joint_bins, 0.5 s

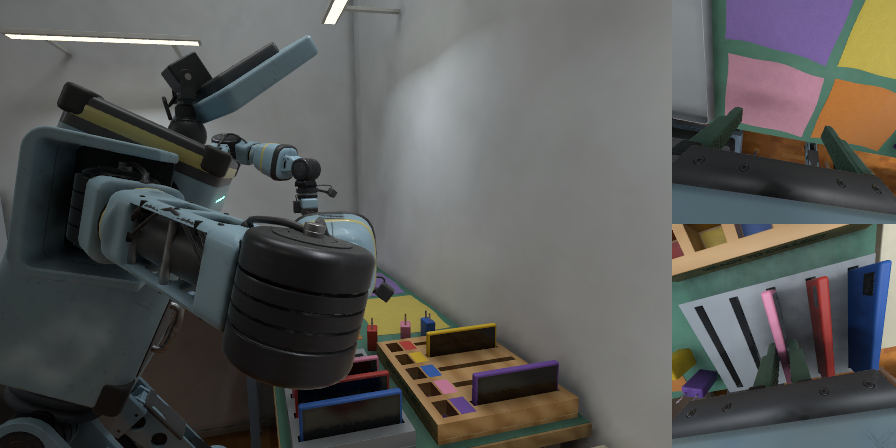R joints 103 56 -91 137 -104 87 -100, 346 -215 856, 0 0 -100, 1 -100 0, 15. L joints 5 115 20 125 107 -74 42, 387 373 983, 0 0 -100, 0 -100 0, 110. Torso joints 406. Base. Camera 242 -774 1176, 20 97 -13, 98 -20 -3

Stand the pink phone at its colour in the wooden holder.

128 128 128 128 128 128 128 16 128 128 128 128 128 128 128 255 128 128 128 128
